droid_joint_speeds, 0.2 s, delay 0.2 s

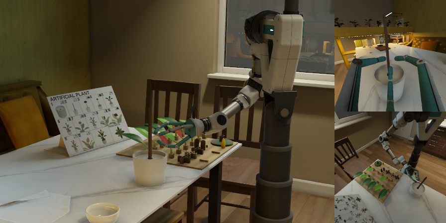R joints -23 43 -25 110 -124 -20 -85, 447 -114 179, 91 41 -7, 31 -78 -55, 30, tips 0 -21 200, 19 11 200, -18 11 199. Torso joints 466. Base. Camera 656 1736 698, -13 -97 -22, -99 13 1

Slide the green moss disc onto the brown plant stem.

[-0.13, -0.13, 0.15, 0.13, 0.39, 0.23, 0.07, 0.83, 0.000, 0.000, 0.000, 0.000, 0.000, 0.000, 0.000, 0.000, 0.000, 0.000, 0.000, 0.000, 0.00]
